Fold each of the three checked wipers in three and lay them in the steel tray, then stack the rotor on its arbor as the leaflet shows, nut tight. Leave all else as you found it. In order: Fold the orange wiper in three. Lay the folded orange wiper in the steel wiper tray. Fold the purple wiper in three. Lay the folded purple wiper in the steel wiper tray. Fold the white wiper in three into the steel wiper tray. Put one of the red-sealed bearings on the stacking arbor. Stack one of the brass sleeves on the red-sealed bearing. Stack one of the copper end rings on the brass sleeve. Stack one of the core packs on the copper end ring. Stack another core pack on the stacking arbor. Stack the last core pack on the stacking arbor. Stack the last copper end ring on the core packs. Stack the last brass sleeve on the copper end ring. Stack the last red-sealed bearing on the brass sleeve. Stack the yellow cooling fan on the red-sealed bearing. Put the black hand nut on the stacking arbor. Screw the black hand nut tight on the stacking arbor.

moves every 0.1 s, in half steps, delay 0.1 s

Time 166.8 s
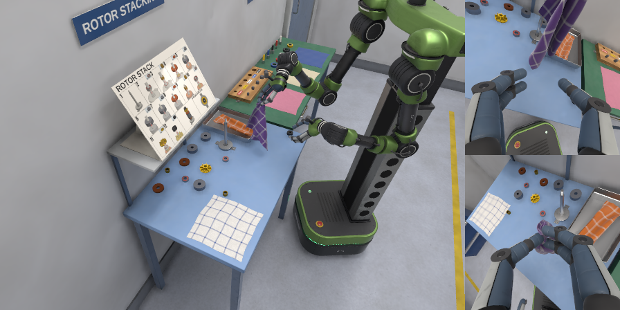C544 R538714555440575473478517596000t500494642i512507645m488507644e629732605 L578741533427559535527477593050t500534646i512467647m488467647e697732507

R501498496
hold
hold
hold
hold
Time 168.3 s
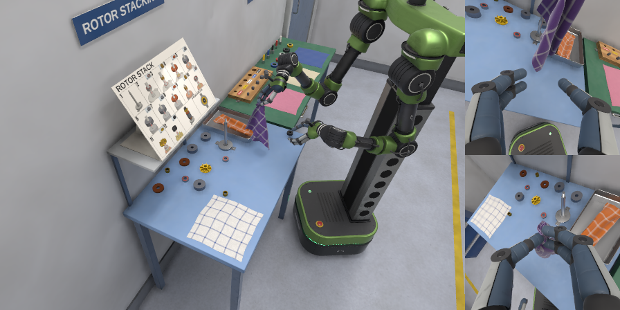C544 R537713554439575473478517596000t500494642i512507645m488507644e629732604 L577743532426558536529479593050t500534646i512467647m488467647e697733508

hold
hold
hold
hold
hold
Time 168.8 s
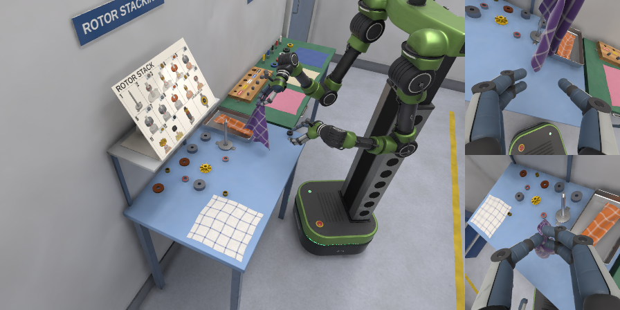C544 R537713554439575473478517596000t500494642i512507645m488507644e629732604 L577743532426558536529479593050t500534646i512467647m488467647e697733508

hold
hold
hold
hold
hold
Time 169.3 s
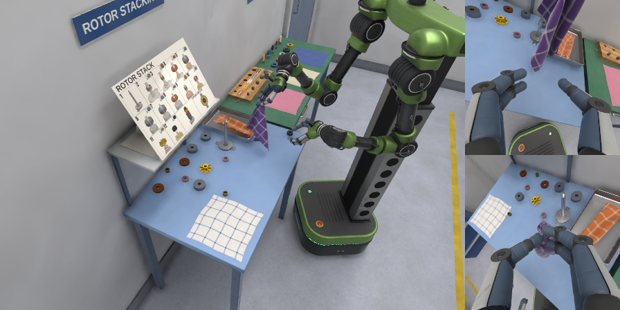C544 R537713554439575473478517596000t500494642i512507645m488507644e629732604 L577743532426558536529479593050t500534646i512467647m488467647e697733508

hold
hold
hold
hold
hold
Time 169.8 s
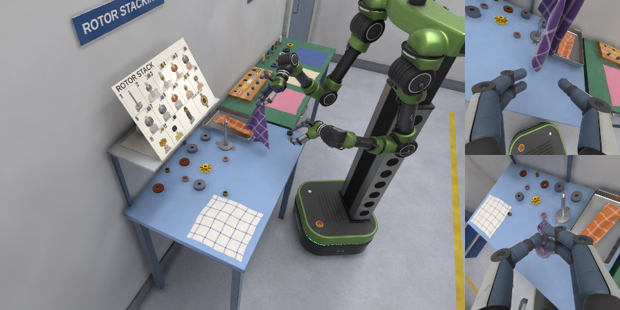C544 R537713554439575473478517596000t500494642i512507645m488507644e629732604 L577743532426558536529479593050t500534646i512467647m488467647e697733508

hold
hold
hold
hold
hold
hold
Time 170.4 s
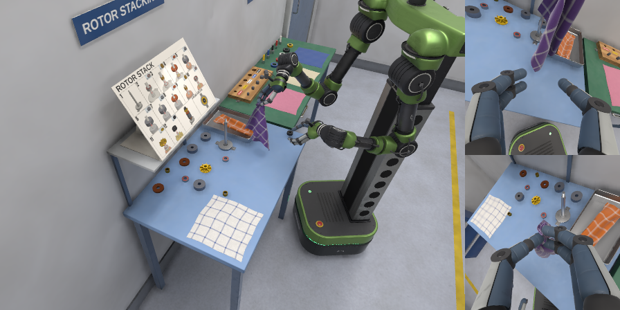C544 R537713554439575473478517596000t500494642i512507645m488507644e629732604 L577743532426558536529479593050t500534646i512467647m488467647e697733508

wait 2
R502498498
R501498496 L502500498498498500500
R499498492 L503498496
R498498488498502500500 L503498494496496499500
R497498479 L505498493494494497500
R496498473 L506498491494492497500
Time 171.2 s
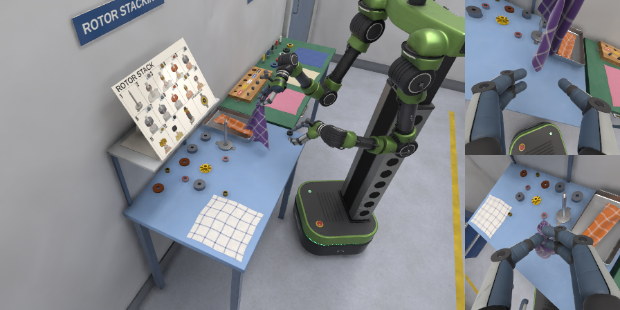C544 R537713552439575473478517596000t500494642i512507645m488507644e629732604 L577743531426558535528479594050t500534646i512467647m488467647e697732508

R495498467498500502500 L506496487492490497500
R492498462496502501500 L505496483492490497500
R491500456496502501500 L505496481491488494500
R490500450496502501500 L504496476489486494500
R489500442496502501500 L502496474487484494500
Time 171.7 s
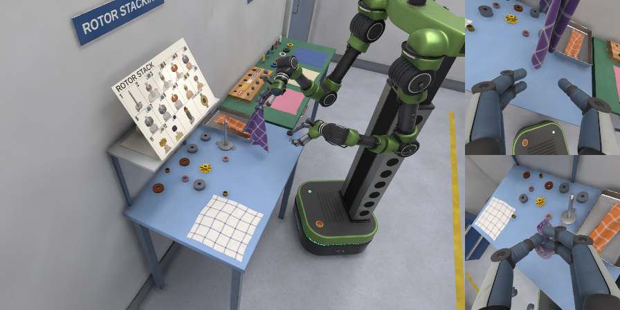C544 R535713546439574472479519596000t500494642i512507645m488507644e628731601 L578742528426562527521483596050t500534646i512467647m488467647e699732508

R488500435494502501500 L501494470487482494500
R487500431494504501500 L499494465485480494500
R487500427494504501500 L498494461485480494500
R485502427494504501500 L496494459483480493500
R485500425491502503500 L495496457485480492500
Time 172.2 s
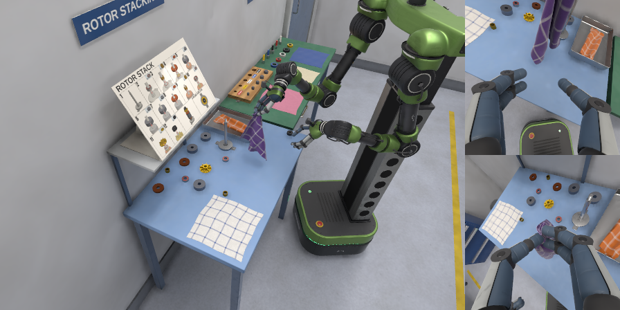C544 R532714533438573471481522596000t500494642i512507645m488507644e625729596 L578742521427567512508492599050t500534646i512467647m488467647e699732508

R485502425491502503500 L493498456487480492500
R488504423492504501500 L491498454489480492500
R487504417492504501500 L488496448495482493500
R486506411490506500500 L487496443503486494500
R484508406490506502500 L484498437509486495500
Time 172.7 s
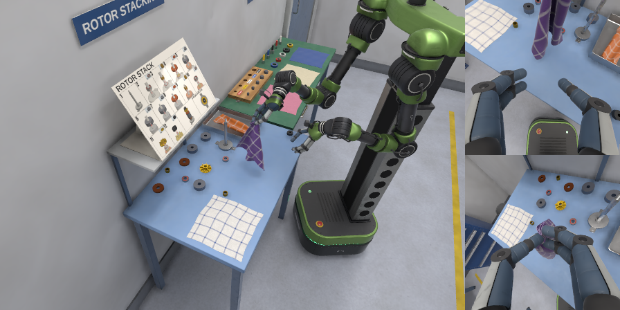C544 R529715517437571469484527595000t500494642i512507644m488507644e623726590 L576742512430571496495500600050t500534646i512467647m488467647e696733508

R484512408490506502500 L480500434510488498500
R489516417490504500500 L478498434510488498500
R493518430488504500500 L479498438511488496500
R497522455490504500500 L478498444511488496500
R503526478492504501500 L481498453509488495500
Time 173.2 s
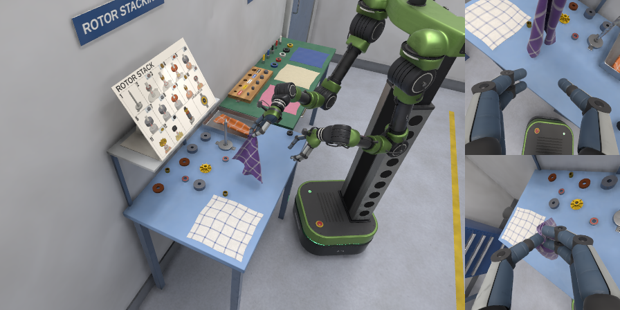C544 R526717499436569466487534593000t500494642i512507644m488507644e620723582 L572742498432573495486493599050t500534646i512467647m488467647e687735511

R511534506496502499500 L482500459509490497500
R520542527498502498500 L484500463507490497500
R527550547 L485502467507490497500
R533556560501500496500 L487502470507490497500
R532558564 L490504476507492497500
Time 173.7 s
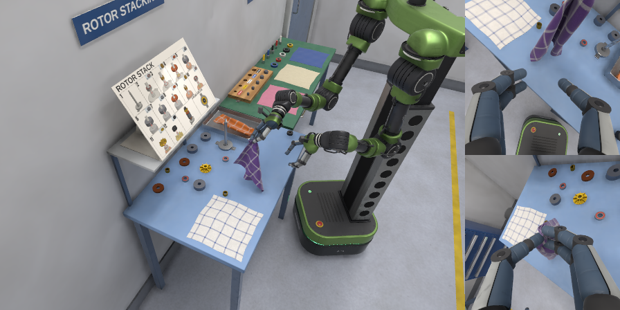C544 R528725499436568465489537592000t500494642i512507644m488507644e624725585 L568742489435576495479488597050t500534646i512467647m488467647e679736510

R531558564 L491504480507492497500
R529556559502500498500 L494504487505494497500
R530556555 L496504489505496497500
R528554553502500498500 L495504491503496496500
R528554553 L495504493503496496500
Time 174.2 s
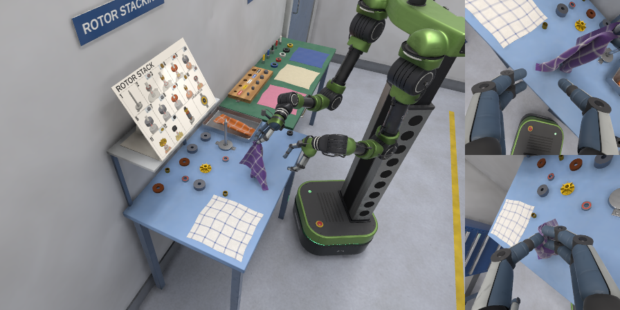C544 R534737511437570466490536593000t500494642i512507644m488507644e634732594 L566743485437577496474484595050t500534646i512467647m488467647e676737508

R526554553500500498500 L495504495503496496500
R526554555501500496500 L495502495503496496500
R526556553 L496502497503496496500
R528554553 L496504497503496496500
R528552553502500498500 L496504497503498496500
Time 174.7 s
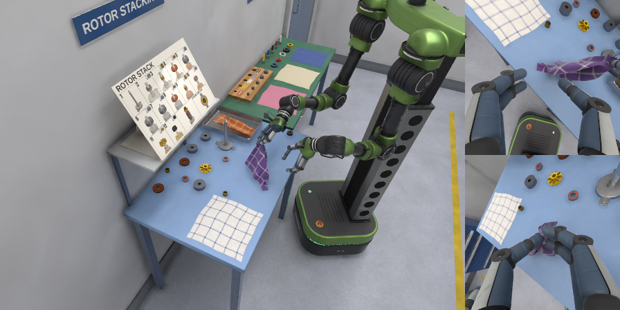C544 R539748522438571466490535593000t500494642i512507644m488507644e642735602 L565744484439579495471483594050t500534646i512467647m488467647e674737507

R528552553 L496502497503498496500
R528550555 L496502497503498496500
R528550555500500498500 L496504497503496496500
R528550557 L496504499503496496500
R528550557502502498500 L496504499
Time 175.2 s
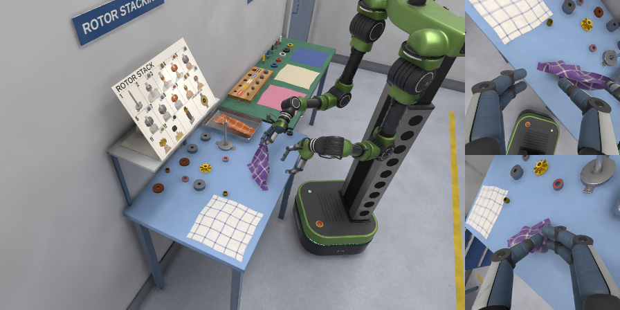C544 R544759532439572467490535593000t500494642i512507644m488507644e651737609 L564745483441581496469482593050t500534646i512467647m488467647e672737506

R529550557503502496500 L496502499503498496500
R529548557 L494504499
R529546557 L494504499501498496500
R529546557500500498500 L494504499500498498500
R529542557502500498500 L496502501500496498500
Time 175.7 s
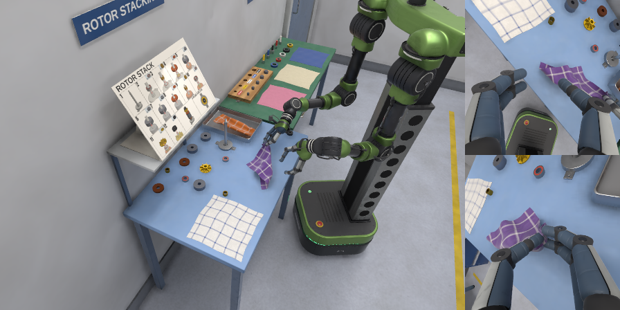C544 R549769544440573468492534594000t500494642i512507644m488507644e660737614 L562746482443582496467481592050t500534646i512467647m488467647e670737505

R530538555502500498500 L498502502502498498500
R528532553503500496500 L498502502502498498500
R524526550 L498502502
R523522546503500496500 L498502502500500498500
R522518542503500496500
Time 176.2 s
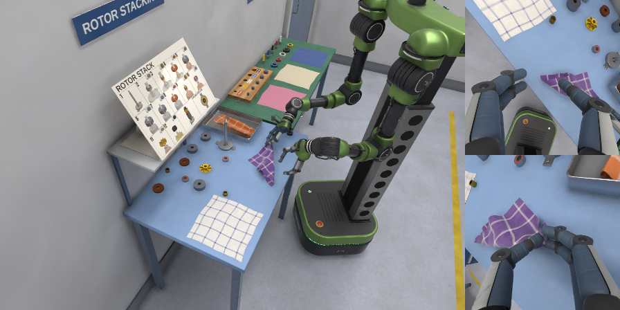C544 R555777555442575469492533594000t500494642i512507644m488507644e668737616 L561747482444583496465481592050t500534646i512467647m488467647e669737505

R519514535 L500500502500500498500
R515512531 L500500502
R514510527500500498500 L500500502
R513508520
R508504513500500498500
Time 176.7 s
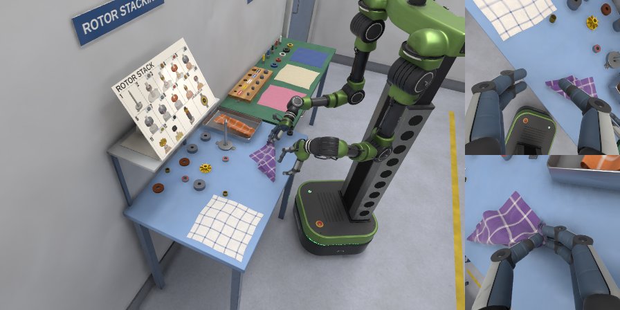C544 R558780562443576469493532594000t500494642i512507644m488507644e672737617 L561747483445584496465481592050t500534646i512467647m488467647e669737504

L502500500
hold
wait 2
R504500503
hold
R503500505
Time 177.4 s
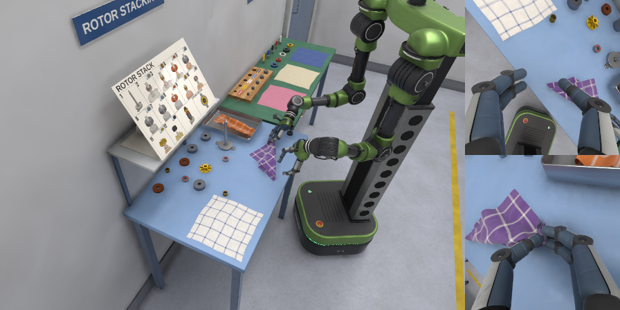C544 R559781564444577470493532594000t500494642i512507644m488507644e673737617 L561748483445584496465481592050t500534646i512467647m488467647e669737504

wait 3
Rt500515492i500487494m500487494
Rt500510496i500491497m500491497
Rt500508497i500493497m500493497
R504498503t500504498i500496498m500496498
Rt500496501i500503500m500503500
R505498505t500488503i500510502m500511502
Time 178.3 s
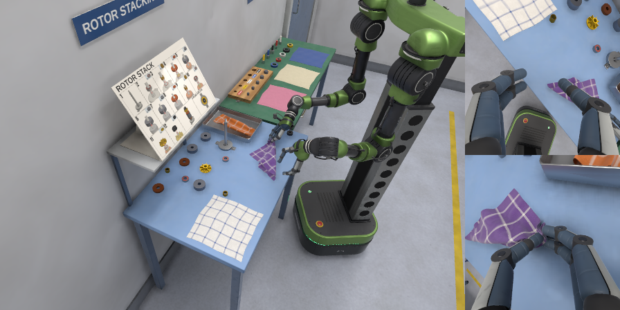C544 R559781564444577470493532594000t500493642i512508645m488507645e673737617 L561748483445584496465481592050t500534646i512467647m488467647e669737504

R505498505t500490503i500508502m500509502
R505496507t500487502i500512501m500512501
R507496507t500495501i500505500m500505500
R507494507t500491500i500508500m500509500
R509492509t500497500i500503500m500504500
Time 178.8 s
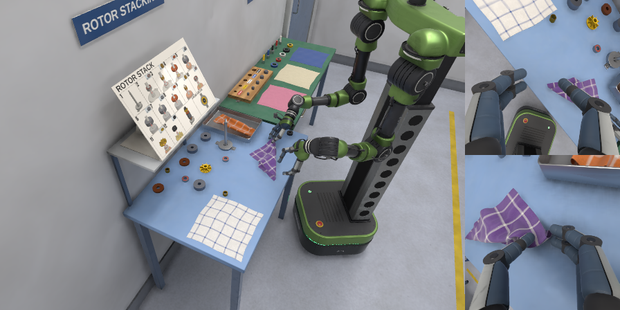C544 R560780565444577469493532594024t500479646i512520647m488520646e674736617 L561748483445584496465481592050t500534646i512467647m488467647e669737504

R509490509t500492500i500508500m500508500
R508490511m500506500
R507492507
hold
hold
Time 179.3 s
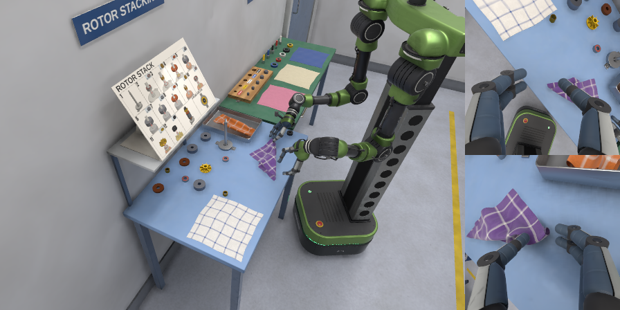C544 R561779567444577470493532594041t500470646i512528647m488528647e676736617 L561748483445584496465481592050t500534646i512467647m488467647e669737504

hold
hold
R502492500e500494500 L502492502e498494500
R502480500e500480500 L502480502e498480500
R502462500e500464500 L502462500e498464500
R502446500e500452500 L502446500e496452497
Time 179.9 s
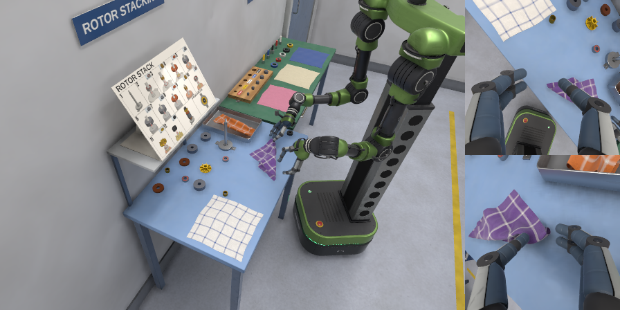C544 R561777567444577470493532594041t500470646i512529647m488529647e676735617 L561746483445584496465481592050t500534646i512467647m488467647e669737504

R502434500e500446500 L502432500e492446497
R502434500e500444500 L502434500e494444497
R502440502e500444500 L502438500e496444497
R502444502e500444500 L502444500e498444500
R502444500e500444500 L502444500e498444500
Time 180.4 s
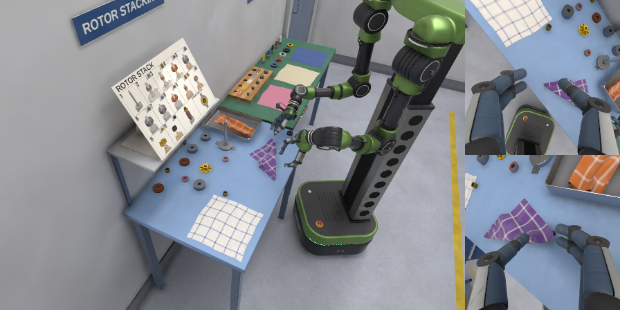C544 R561765567444577470493532594041t500470646i512529647m488529647e676725617 L561734483445584496465481592050t500534646i512467647m488467647e668726504

R502442500e500444500 L502442500e498444500
R502442500e498444500 L502442500e498444500
R502442500e498444500 L502442500e498444500
R502444500e498444500 L502444502e498444500
R502444500e498444500 L502444502e498444500
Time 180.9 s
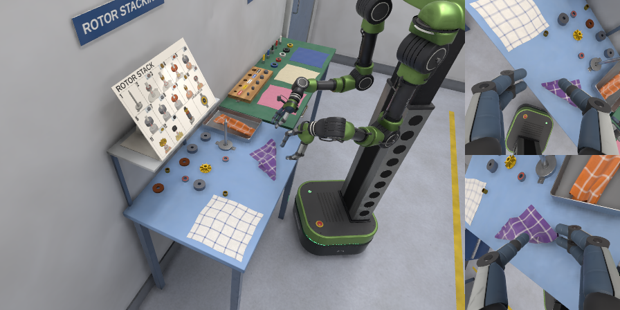C544 R561753567444577470493532594041t500470646i512529647m488529647e676714617 L561722483445584496465481592050t500534646i512467647m488467647e668715504

R502446500e498444500 L502446502e500444500
R502454500e498444500 L502454500e504444501
R502470500e498458500 L502468500e504456503
hold
hold
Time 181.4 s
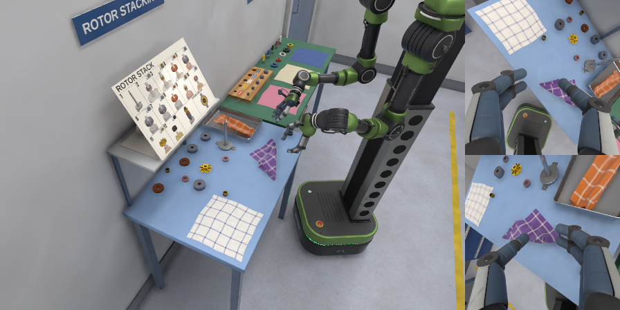C544 R561745567444577470493532594041t500470646i512529647m488529647e676703617 L560714483445584496465481592050t500534646i512467647m488467647e668704504

hold
hold
R502496500 L504500503498502500500
R500496500500502498500 L504502503
R498498498 L503506505494506499500
R495498495501504496500t500499500i500501500 L501510506492510501500
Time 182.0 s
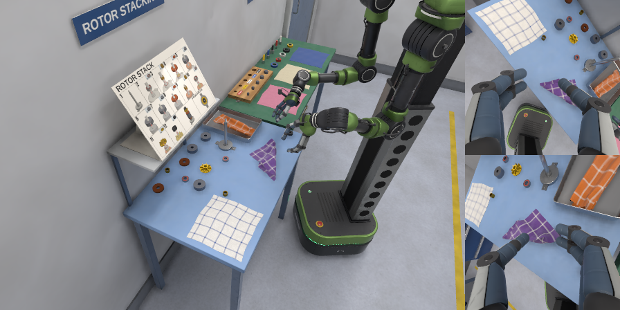C544 R561744567444577470493532594041t500470646i512529647m488529647e676702617 L561714483446584496465482592050t500534646i512467647m488467647e669703504

R491498491499506494500 L499516508490514502500
R490498488500508490500 L498520512488518502500
R488500486500510488500 L500526514483522503500
R486500484500512488500m500501500 L499530516479526503500
R482502483500512486500 L499534518477530503500
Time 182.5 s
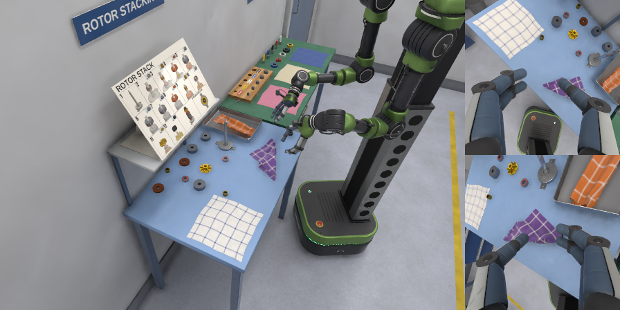C544 R559745565447580473500532595043t500469646i512529647m488529647e673702617 L560718485444583495476490597050t500534646i512467647m488467647e669703504

R481502481501514484500t500499500i500501500 L499536518477532504500t500499500i500501500
R481504481499514484500m500501500 L499538520475534504500
R479502478499514484500 L499540520475534504500
R481504479499514484500 L497540518475534504500
R479504480501514484500 L499542518475534504500m500501500
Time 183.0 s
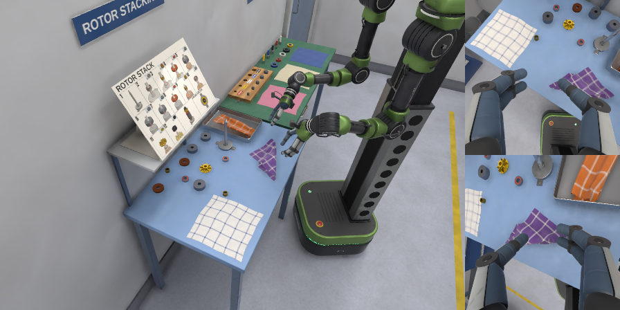C544 R555746561454586477513532594044t500469646i512530647m488530647e666703616 L559725488441580494499506600049t500533646i512468647m488467647e670703505

R481506481501516484500 L499542516475534504500
R481506481501516484500t500499500i500501500m500501500 L499542518475534502500
R481508481501516484500 L497542518476536498500
R481506481501514484500 L498540516477536494500
R481510479501514484500 L498540516479536491500
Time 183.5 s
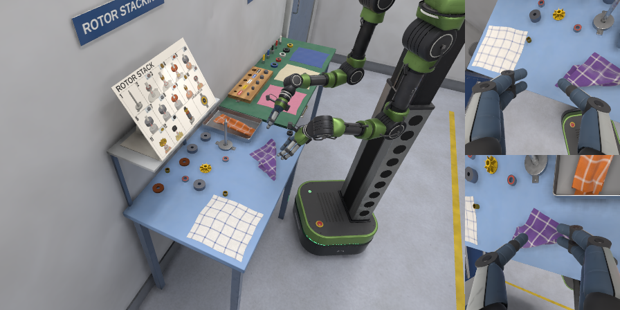C544 R551747557462591482526529592046t500468646i512531647m488531647e658703613 L558734492438579495522523595048t500533646i512468647m488468647e670703504

R479512478502514486500 L498540516480534487500
R479514478502514486500 L498540516480534487500
R481516479502514486500 L498540516480534487500
R481518481502514484500 L500542514480534485500
R481522481502516484500 L498542516480536485500
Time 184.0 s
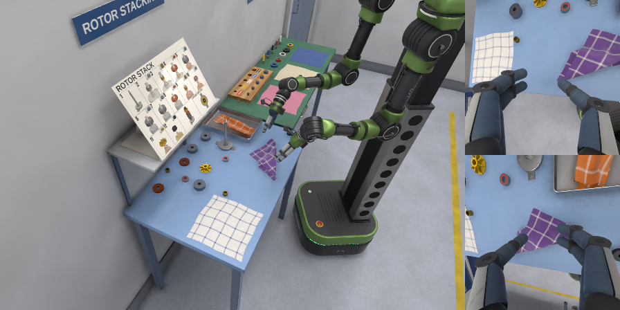C544 R547751553471595486538525589046t500468646i512531647m488531647e650702610 L557743495444583498546533582048t500533646i512468647m488468647e664703503

R481522481502514484500 L498542514478536484500
R481524481502514486500i500501500m500501500 L498542516478536486500t500499500m500501500
R480526483502514486500 L498544514480534487500i500501500
R482528483502516486500 L498544514480534487500
R484530483502516484500 L500548514480534485500
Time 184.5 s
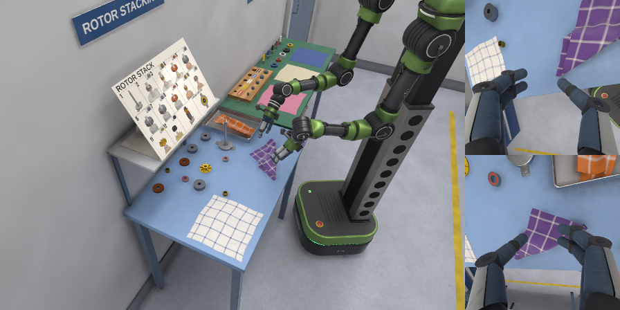C544 R542756549480598491549518585047t500468646i512531647m488531647e642701605 L557752498452588498568538563047t500533646i512468647m488468647e657702502

R486534484504514485500 L498548514480534485500t500499500m500501500
R486536484504512485500 L498550512483534481500i500501500
R486540486504512485500 L496552512487532478500
R488544488506512487500 L496554510490530474500
R489546490506510487500 L496554510492526474500i500501500
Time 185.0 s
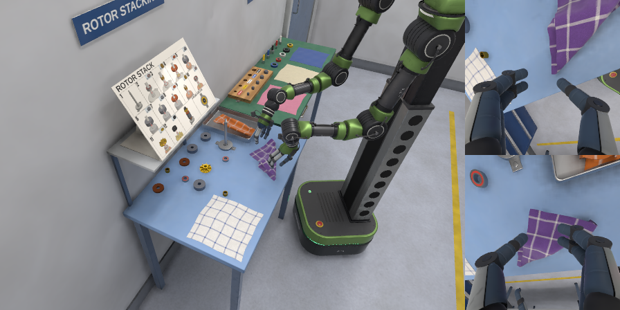C544 R539764545490599495559510580047t500468646i512532647m488532647e633698601 L556763500463593498585534540046t500532646i512469647m488469647e649701502

R493544491506508489500 L497550508494524475500
R495542493504508488500 L499544508496520477500
R497536493504506490500 L499536506497518481500
R497528495503506492500 L501528504496514485500
R498520498 L501520504498510490500
